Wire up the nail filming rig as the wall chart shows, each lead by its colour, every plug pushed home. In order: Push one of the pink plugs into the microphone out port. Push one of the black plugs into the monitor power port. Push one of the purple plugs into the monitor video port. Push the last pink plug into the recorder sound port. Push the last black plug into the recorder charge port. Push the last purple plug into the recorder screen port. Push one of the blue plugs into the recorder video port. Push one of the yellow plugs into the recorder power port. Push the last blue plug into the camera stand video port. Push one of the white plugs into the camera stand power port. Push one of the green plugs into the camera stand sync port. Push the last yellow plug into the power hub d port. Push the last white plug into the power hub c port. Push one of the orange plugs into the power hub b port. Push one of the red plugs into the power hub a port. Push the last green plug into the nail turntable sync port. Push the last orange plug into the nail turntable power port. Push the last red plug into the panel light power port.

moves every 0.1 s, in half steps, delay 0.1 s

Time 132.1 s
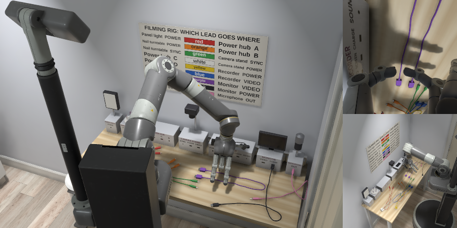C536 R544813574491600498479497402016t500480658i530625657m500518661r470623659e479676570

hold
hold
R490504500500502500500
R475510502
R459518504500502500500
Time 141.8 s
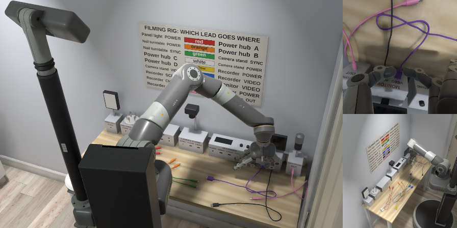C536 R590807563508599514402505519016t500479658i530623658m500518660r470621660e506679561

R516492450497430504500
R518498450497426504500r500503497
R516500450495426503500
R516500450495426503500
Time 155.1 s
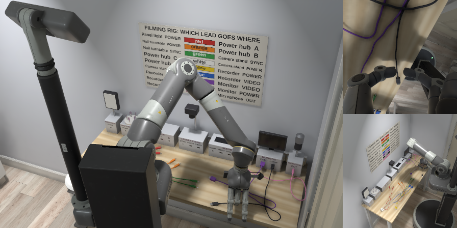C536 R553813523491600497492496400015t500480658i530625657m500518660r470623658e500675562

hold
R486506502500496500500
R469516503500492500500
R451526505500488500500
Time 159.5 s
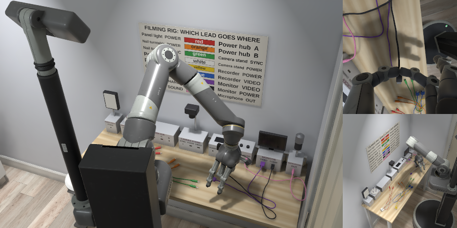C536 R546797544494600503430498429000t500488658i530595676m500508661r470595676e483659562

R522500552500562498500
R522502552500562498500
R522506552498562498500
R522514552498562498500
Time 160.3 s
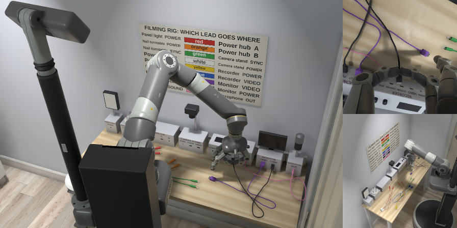C536 R557805568500600504402499520000t500488658i530595676m500508661r470595676e483672568

R515540535500520500500
R512526526500508498500
R507514517500502498500
R502506510
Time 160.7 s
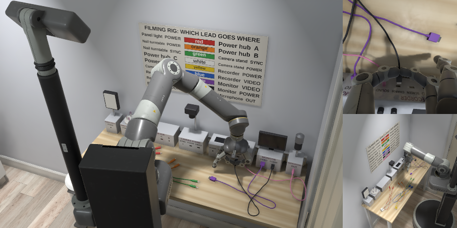C536 R560813575501600503405500532000t500488658i530595676m500508661r470595676e485679570

R501502504
hold
hold
R503502507
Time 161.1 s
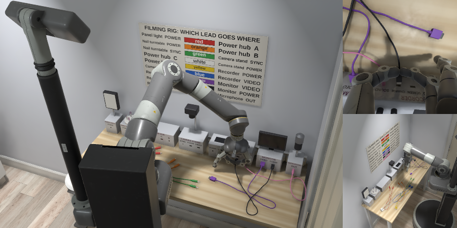C536 R561813577501600503405500532000t500488658i530595676m500508661r470595676e485680570

R506504513
R506504513
R502502510
R503502509
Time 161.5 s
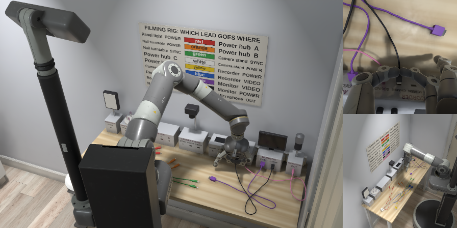C536 R562814579501600503405500532000t500488658i530595676m500508661r470595676e486681570

R503504507
R503506505
R501504506
R499500508
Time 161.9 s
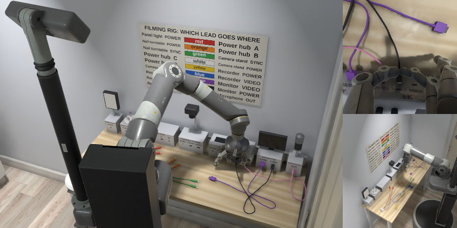C536 R562815580501600503405500532000t500488658i530595676m500508661r470595676e486683570

R498498512
R498496514502500500500
R499494518
R501496520
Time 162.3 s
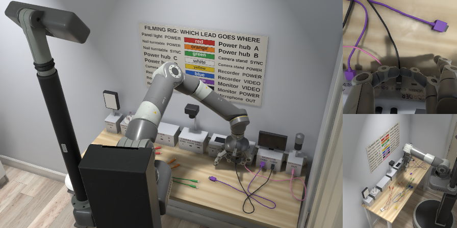C536 R562815581501600503405500533000t500487658i530595676m500508661r470595676e486683570

R503498523
R504498525
R505498521
hold
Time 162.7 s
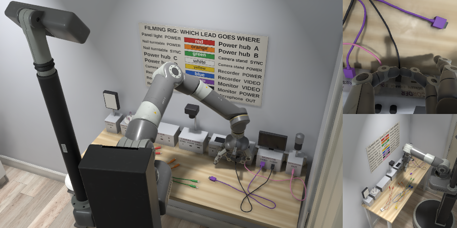C536 R562815582500600503406499533000t500487658i530595676m500508661r470595676e486683570

hold
R505498521
R505498523
hold
R504496525
hold
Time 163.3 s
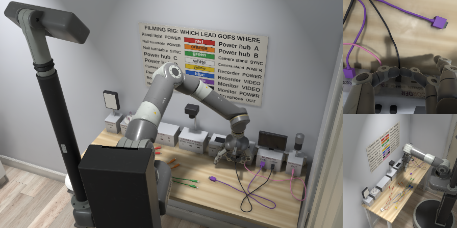C536 R562815582500600503406499533000t500487658i530595676m500508661r470595676e486683570

R504498525502496498500
hold
hold
R500498514
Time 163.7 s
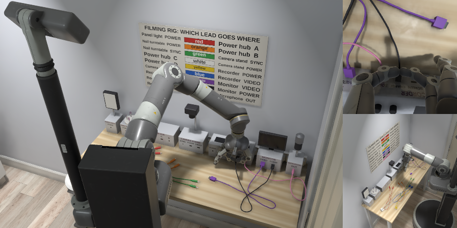C536 R562815582501600503405500532000t500487658i530595676m500508661r470595676e486683570

R495496505500498500500t500506496i500508497m500491494r500507497
R495498503t500498498i500516491m500501497r500517491
Rt500493500i500522487m500509499r500522487
R498496502t500492500m500511500
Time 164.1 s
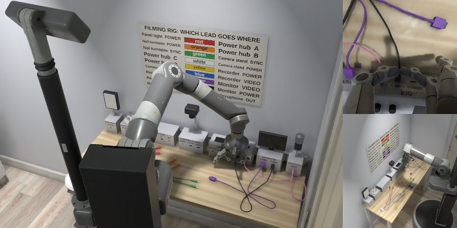C536 R562815582501600503405500532000t500486658i530605671m500508659r470606671e486683571

R498492500t500493500i500513491r500515488
R495486491i500510492m500504501
R495478483500496500500t500499499
R492470472502488500500t500501500e488474496
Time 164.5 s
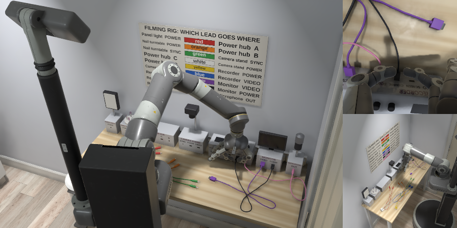C536 R561813582501600503405500531016t500479658i530621660m500518660r470622659e485681570

R489466466502476500500e487468494
R488468462502462500500e496464489
R487476455500450502500e500466488
R487488453500440502500
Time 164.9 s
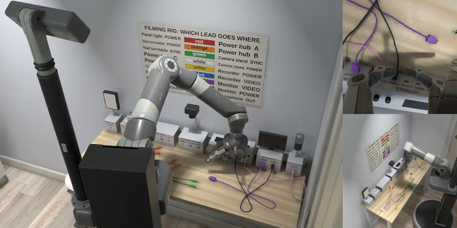C536 R559806575500600505401499513016t500480658i530625657m500518660r470624657e483674569

R487496453502434502500
R487504453502432502500
R487510453502432502500
R487518453501432504500
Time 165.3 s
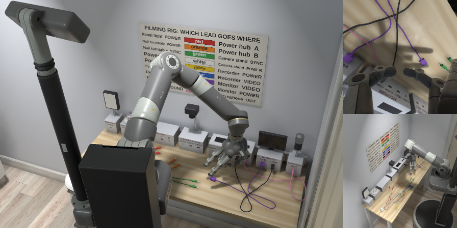C536 R555805563496600505409499459015t500480658i530625657m500518660r470625657e486669566

R489526456501434504500
R490528460499442504500
R491528468500452502500
R491520478500468502500
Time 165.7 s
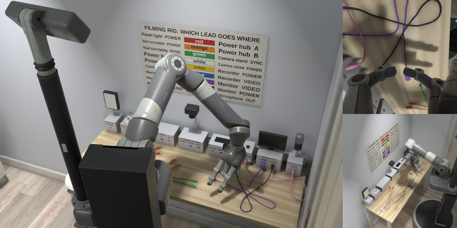C536 R553811554491600503438497421015t500480658i530625657m500518660r470625657e491672565

R496512487500482500500
R499506494500492500500
R498502498500498500500
R500500500
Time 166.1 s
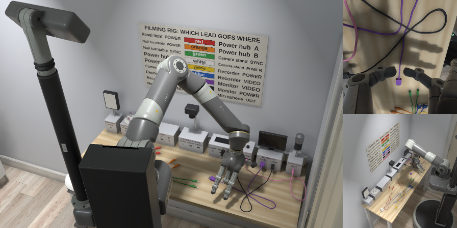C536 R552813551491600502449497414015t500480658i530625657m500518660r470625657e492673566

hold
hold
R487508506e487508508
R469516515
R452524523
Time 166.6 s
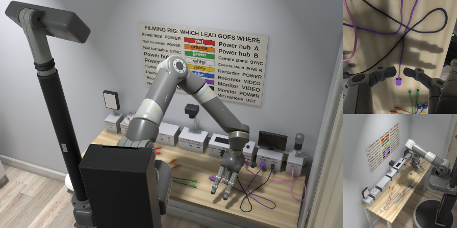C536 R551814552491600502449497414015t500480658i530625657m500518660r470625657e491674566

R443530528500502500500
R447534526
R460534520
R478528511
